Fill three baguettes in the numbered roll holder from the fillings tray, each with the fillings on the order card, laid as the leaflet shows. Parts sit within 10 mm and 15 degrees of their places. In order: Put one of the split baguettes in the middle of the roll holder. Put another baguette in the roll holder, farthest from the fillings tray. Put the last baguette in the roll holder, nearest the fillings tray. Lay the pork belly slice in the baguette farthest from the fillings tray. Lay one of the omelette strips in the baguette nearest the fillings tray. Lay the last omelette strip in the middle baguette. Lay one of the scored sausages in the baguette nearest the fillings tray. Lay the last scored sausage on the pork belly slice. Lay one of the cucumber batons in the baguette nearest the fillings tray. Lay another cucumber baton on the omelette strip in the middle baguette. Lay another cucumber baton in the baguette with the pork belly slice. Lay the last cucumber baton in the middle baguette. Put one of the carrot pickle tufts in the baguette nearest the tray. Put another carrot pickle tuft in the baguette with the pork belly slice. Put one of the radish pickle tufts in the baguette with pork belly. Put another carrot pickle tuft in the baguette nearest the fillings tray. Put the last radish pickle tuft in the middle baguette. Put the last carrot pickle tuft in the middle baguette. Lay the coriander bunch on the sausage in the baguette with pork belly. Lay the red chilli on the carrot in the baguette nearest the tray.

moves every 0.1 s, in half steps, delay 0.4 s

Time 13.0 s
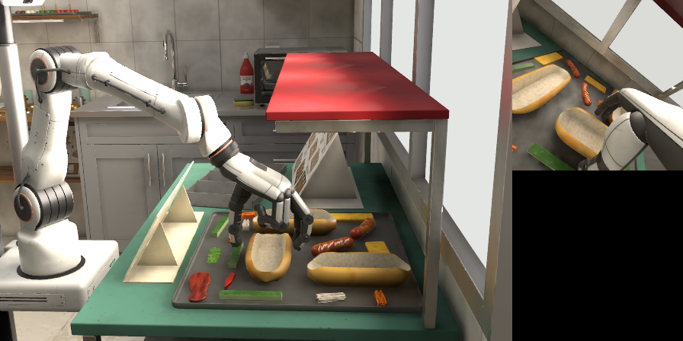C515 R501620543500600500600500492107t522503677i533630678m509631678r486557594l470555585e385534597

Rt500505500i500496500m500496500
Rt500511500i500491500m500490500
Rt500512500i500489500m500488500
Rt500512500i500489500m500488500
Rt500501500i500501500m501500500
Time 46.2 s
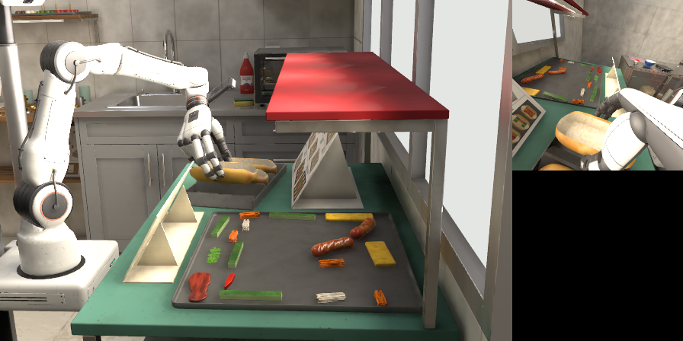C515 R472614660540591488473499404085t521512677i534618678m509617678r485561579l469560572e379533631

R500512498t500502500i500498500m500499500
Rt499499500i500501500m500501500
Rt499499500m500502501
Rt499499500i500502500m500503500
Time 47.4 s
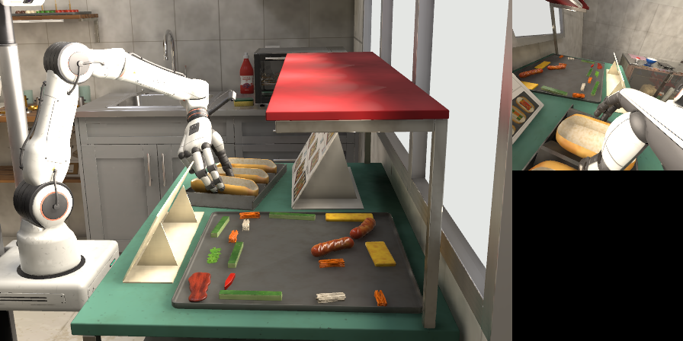C515 R472622660540591488473499404095t521506677i534624678m509619677r486559583l469558575e381534633

Rm500514501r500500503l501500503
Rm499515501r500501502
R497502495m499515501r500501502
R498490492500498502500t500500499m499516501r500501502
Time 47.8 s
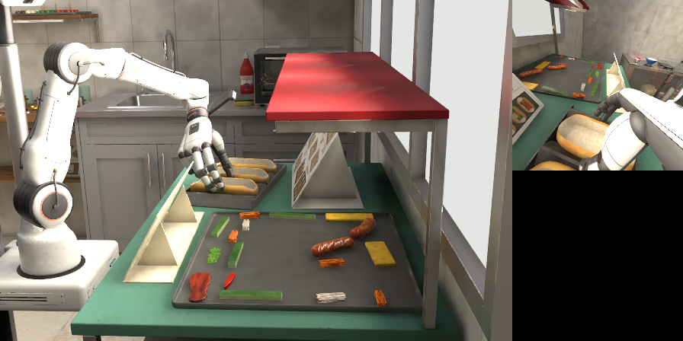C515 R472621661540591488473499404096t521506677i534625678m509621677r486556591l469555583e381534633

R502478489501496504500t500497500i500503500m499518501
R511468485501492506500t500492500i500509500m500504500
R518468478500486508500t500487500i500513500m501503499
R530470459498480511500t500486500i500516500m501505500
R542470441496474511500t500488499m501510500
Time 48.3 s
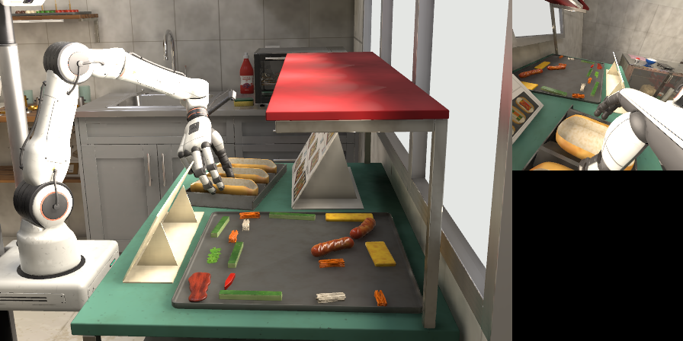C515 R472620660539591488474499404104t521505676i534625678m508636678r486557593l470555585e380533632

R547474424496470511500t500493499
R543482415496468509500i500504499m500504500
R534488406495468507500
R528494404495468505500
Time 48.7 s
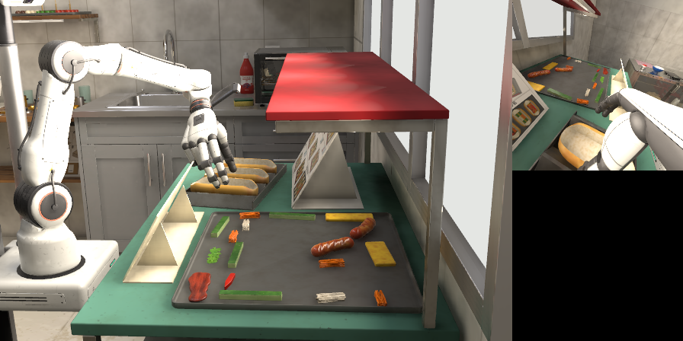C515 R477614653533594493486497401133t521489676i534643678m509643678r486557594l470555585e378532627

R521498399495466505500t500499500
R516502398495466505500
R512502399495468503500
R510504399494468501500
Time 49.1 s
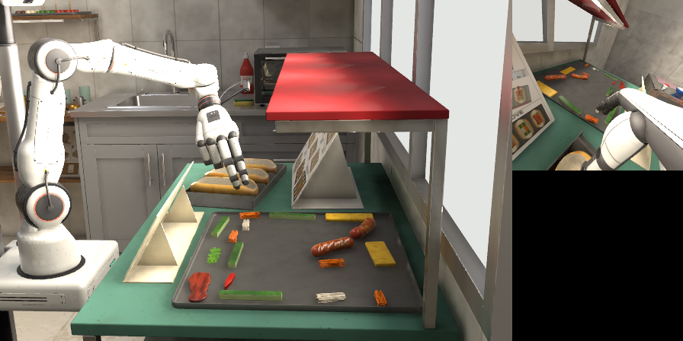C515 R485611638527596498508495400137t521485675i534648677m509649678r486557594l470555585e373530621

R508506400492468502500
R508508398493468504500
R508508400492468502500
R508510398492468502500
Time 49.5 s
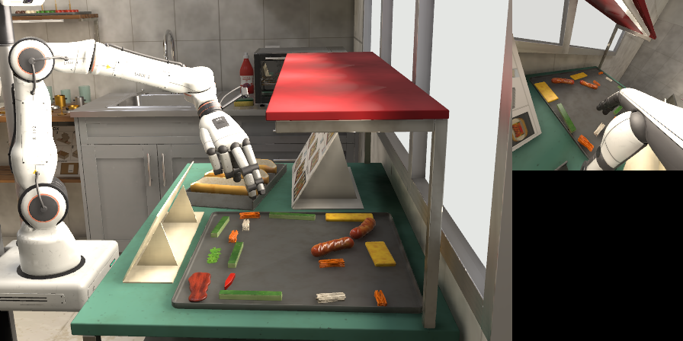C515 R490612613521598502538494408137t521484675i534648677m509649678r486557594l470555585e361529614

R505510401494468501500
R507508400494468499500
R507506410494472499500
R505506419494476499500
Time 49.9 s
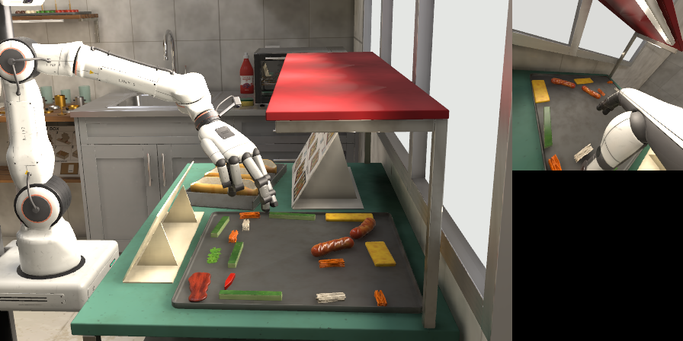C515 R492614591517598503561492421137t521484675i534648677m509649678r486557594l470555585e357529614

R504508425493476497500
R503508430493478497500
R505506431494480499500
R505506431494480499500
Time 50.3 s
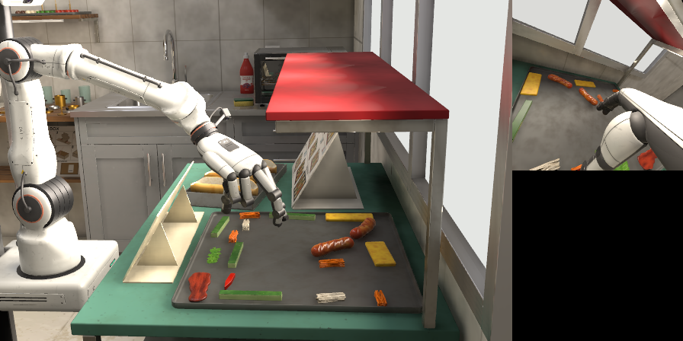C515 R494616571514599504578491438137t521484675i534648677m509649678r486557594l470555585e361529614

R505508429494478499500
R505508429496476499500
R504508425495474497500
R504510415493472497500
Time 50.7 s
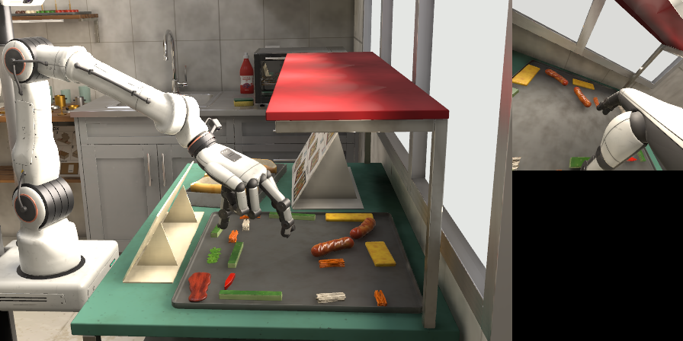C515 R495617556513599502588489453137t521484675i534648677m509649678r486557594l470555585e368530610

R506510415494472499500t500507502i500495501m500495500
R505510423496476499500t500513502i500489501m500489500
R503508440495480497500t500499500i500503499m500501500
R501504457495486497500
